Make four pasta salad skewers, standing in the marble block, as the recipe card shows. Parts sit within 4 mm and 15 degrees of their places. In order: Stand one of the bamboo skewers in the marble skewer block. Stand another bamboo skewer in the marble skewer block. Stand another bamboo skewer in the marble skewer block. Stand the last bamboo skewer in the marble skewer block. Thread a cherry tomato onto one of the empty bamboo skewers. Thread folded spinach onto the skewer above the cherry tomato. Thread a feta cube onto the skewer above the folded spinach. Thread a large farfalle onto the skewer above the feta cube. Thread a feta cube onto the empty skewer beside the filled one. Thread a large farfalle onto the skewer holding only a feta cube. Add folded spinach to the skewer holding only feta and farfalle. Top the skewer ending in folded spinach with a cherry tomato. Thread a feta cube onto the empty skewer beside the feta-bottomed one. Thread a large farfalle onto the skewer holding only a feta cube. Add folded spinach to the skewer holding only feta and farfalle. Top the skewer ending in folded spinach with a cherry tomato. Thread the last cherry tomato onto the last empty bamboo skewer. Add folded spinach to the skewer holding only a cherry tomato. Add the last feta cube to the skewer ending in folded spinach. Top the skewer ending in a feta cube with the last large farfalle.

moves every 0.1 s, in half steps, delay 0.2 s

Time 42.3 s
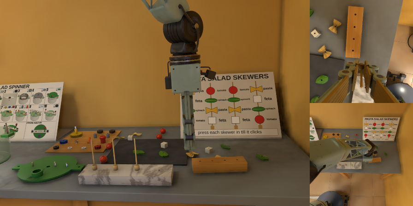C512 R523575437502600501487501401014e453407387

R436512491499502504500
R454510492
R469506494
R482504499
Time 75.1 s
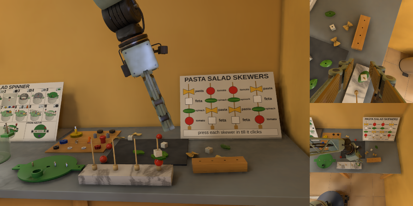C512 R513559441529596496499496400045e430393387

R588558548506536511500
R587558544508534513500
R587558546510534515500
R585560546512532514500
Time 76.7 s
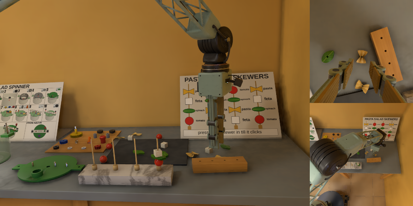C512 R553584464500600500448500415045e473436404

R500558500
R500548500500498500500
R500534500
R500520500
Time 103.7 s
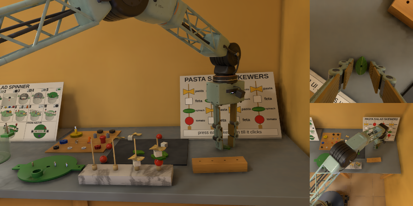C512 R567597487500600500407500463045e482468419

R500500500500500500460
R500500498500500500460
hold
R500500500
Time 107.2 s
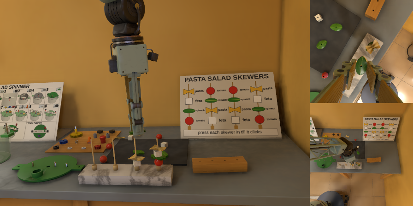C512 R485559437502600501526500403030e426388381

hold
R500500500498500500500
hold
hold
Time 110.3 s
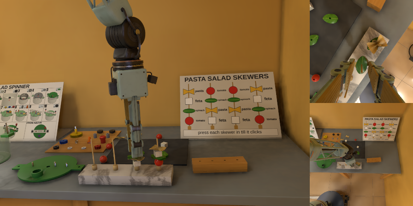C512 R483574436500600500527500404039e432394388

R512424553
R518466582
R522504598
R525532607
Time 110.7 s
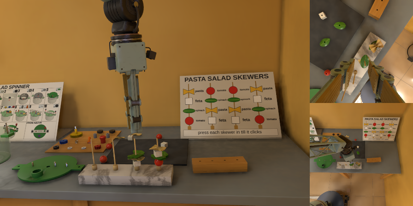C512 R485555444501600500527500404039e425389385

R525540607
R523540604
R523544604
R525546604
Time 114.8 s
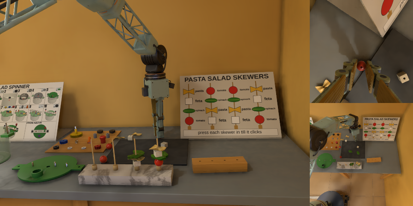C512 R503591523500600500527500404025e445446439

R478452402
R477454394
R476460392
R476462392
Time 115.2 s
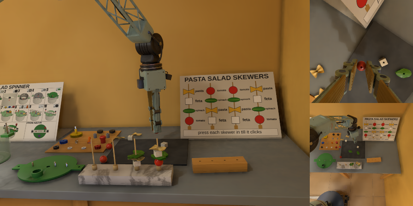C512 R499581505501600502527502404025e441427426

R475464393
R475464393
R476462390
R476462390
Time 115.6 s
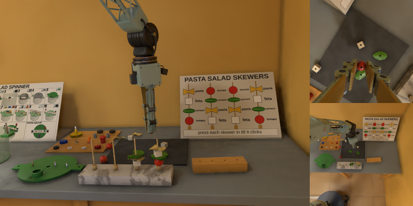C512 R494574486501600502527502404025e438415416

R476464390
R476464392
R477464394
R477466398
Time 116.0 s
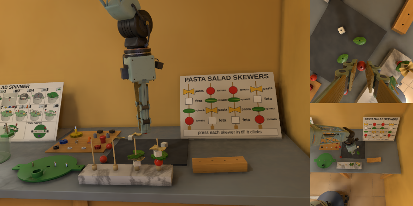C512 R489567463501600502527502404025e433401400

R479470412
R484476430
R491482449
R495490464
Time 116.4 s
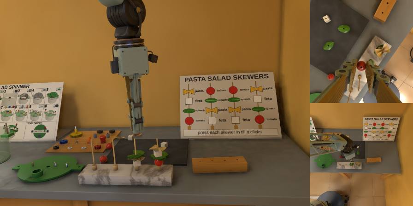C512 R484559442501600502527502404025e426389383

R497494480
R497496490
R499498494
R500500498
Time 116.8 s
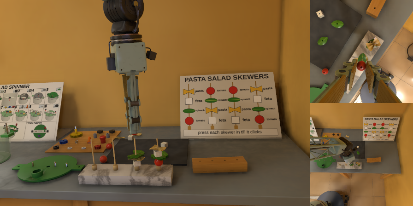C512 R484558437500600501527501404025e425387380

hold
hold
hold
R500508500
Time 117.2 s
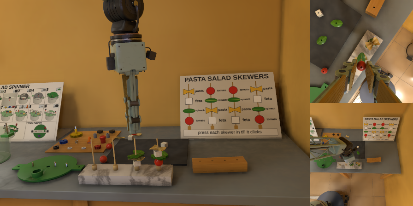C512 R483557436500600500527500404025e424387380

R498516500
R498524500
R498526500
R500536500
R500546500
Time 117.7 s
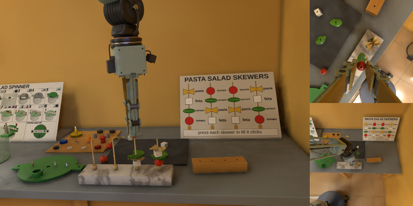C512 R483560436500600500527500404025e426388382

R502548500
R500540500
R500528500
R500518500
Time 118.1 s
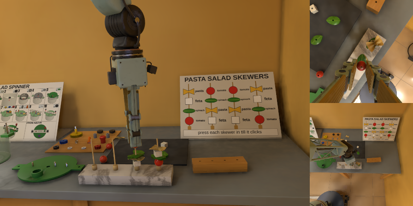C512 R483569436500600500527500404025e430392386

R500508500
R500504500500500500515
R500502500500500500509
hold
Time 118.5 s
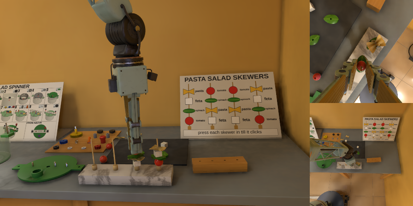C512 R483573436500600500527500404025e432394388

hold
hold
hold
hold
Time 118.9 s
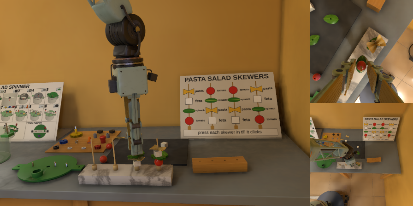C512 R483574436500600500527500404034e432394388

hold
R500480500
R500458502500498500500
R500430502500494500500
R503418510500488500500
R513424535500482500500
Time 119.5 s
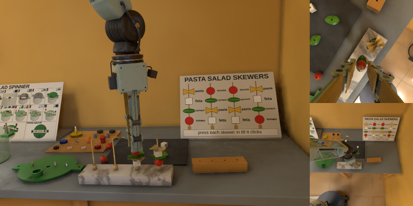C512 R483568436500600500528500404034e428390384

R525446565498478500500
R537490586498476502500
R539524591498476502500
R539548591500476500500
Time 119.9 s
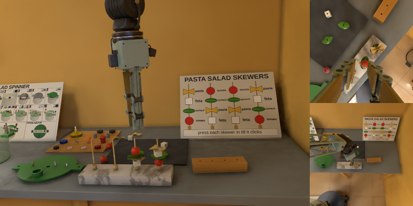C512 R487554445501600500541500409034e426390386

R535556592502476500500
R535556586504476497500
R537558586504476497500
R535560588504476497500
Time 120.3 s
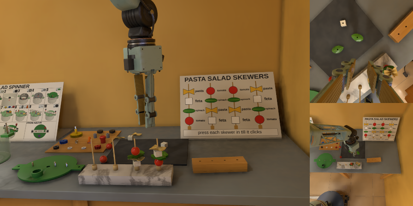C512 R494563464499600498556499417034e436403401

R537560586504478497500
R534556580506478497500
R531550574506480497500
R525542563506484497500
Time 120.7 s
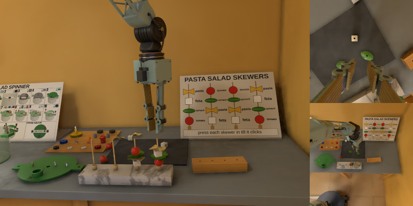C512 R502575481499600498569499427034e443418415

R519536550504488497500
R513524533
R509516521504498497500
R505508509
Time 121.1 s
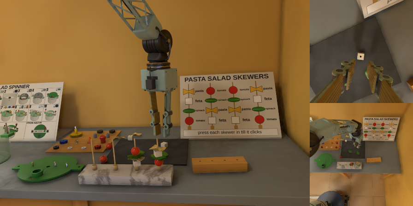C512 R506583493499600498576500435034e447428422

R503502504504498497500
R500500500
hold
hold
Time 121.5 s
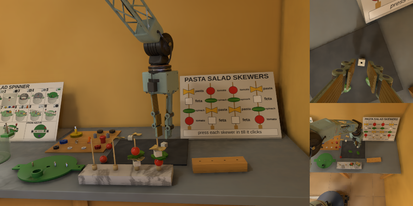C512 R507584495500600500577500436034e447428423

R502520500
R502538500
R502548500
R500540500
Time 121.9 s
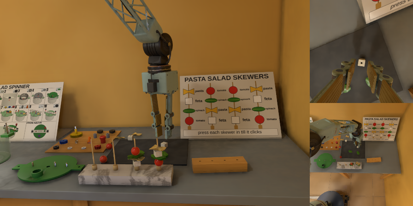C512 R507586495500600500577500436034e448430424

R500526500
R500516500
R500506498
hold
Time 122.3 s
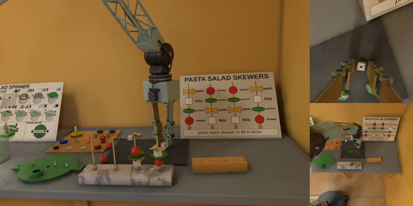C512 R508594495500600500577500436034e450434426

hold
R500498500500500500466
hold
hold
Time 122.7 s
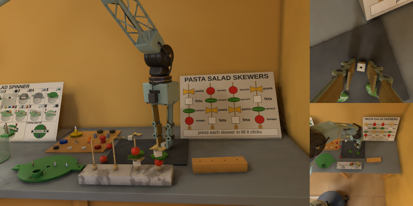C512 R508594495500600500577500436034e450433426

hold
hold
hold
hold
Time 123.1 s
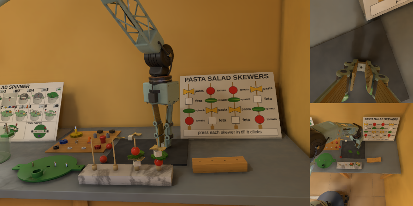C512 R508594495500600500577500436020e450434426

hold
R495484497500504500500
R490466487500506500500
R475450465500512500500
R460446445500518500500
R447446429500522502500
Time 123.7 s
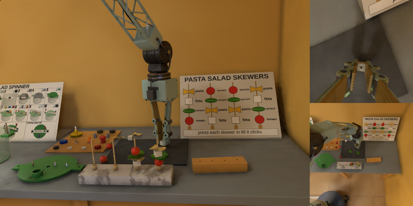C512 R505589492501600500574500433020e447428422

R443444423498524502500
R443448423497524505500
R443448423495524505500
R445448423495524505500
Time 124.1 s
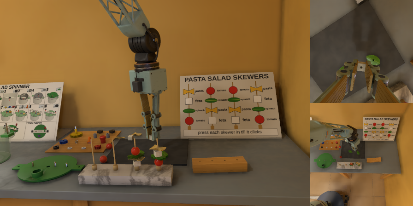C512 R494577477502600502561501421020e438411410

R442448421495524505500
R442448421497524505500
R442450421497524505500
R443458423494524503500
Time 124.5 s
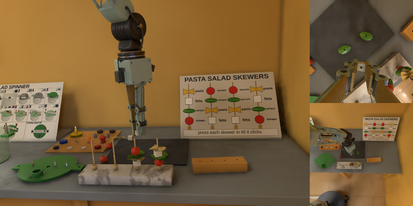C512 R482567461502600502547501412020e428397397

R445466427494522503500
R450478436495518505500
R460486447497514505500
R473496464497510505500
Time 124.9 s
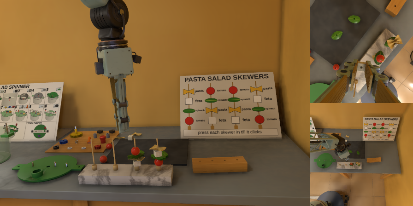C512 R471559445502600502533501405020e418386385

R482498474496506503500
R490500485
R493500493
hold
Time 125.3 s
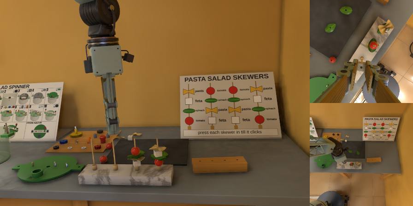C512 R467558439501600501528500404020e415384381

hold
hold
R500510500
R500518500
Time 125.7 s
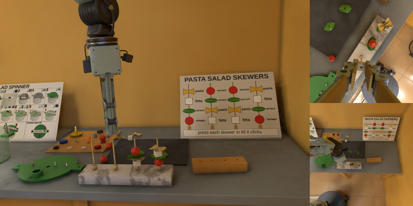C512 R466559439500600500528500404020e415384381

R502524500
R500526498
R500538500
R500554500
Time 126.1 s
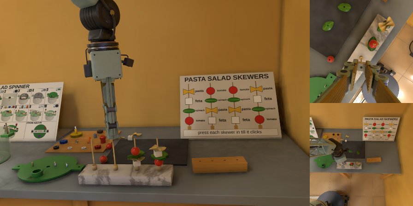C512 R466563439500600500528500404020e418386384

R500568500
R500570500
R500562500
R500546500
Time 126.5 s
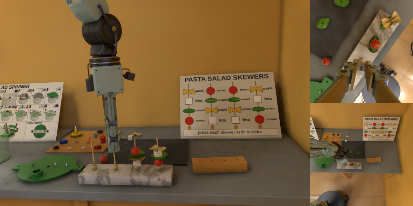C512 R466576439500600499528500404020e424392391

R500528500
R500518500
R500510500
R500506500500500500514
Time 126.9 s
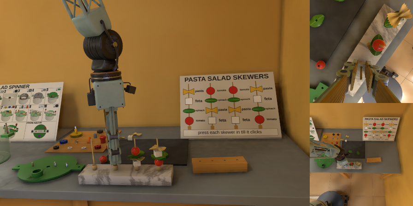C512 R466583439500600500528500404020e427395395

R500502500500500500509
hold
hold
hold
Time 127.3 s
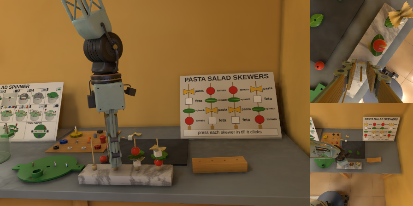C512 R466584439500600500528500404029e428396396

hold
R500478500500502500500
R500452500500504500500
R500418500500510500500
R500400500500514500516
